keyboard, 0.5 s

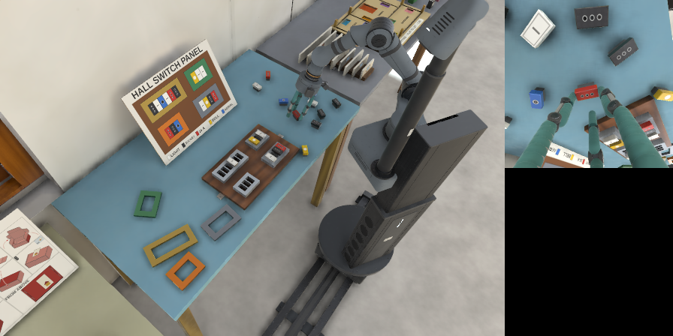R 207 1220 1151, -26 96 -13, 82 15 -55, 51. Base. Camera 2219, 1 82 57, 100 -1 0

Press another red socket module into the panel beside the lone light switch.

> a86 r50 s81 q8 x11
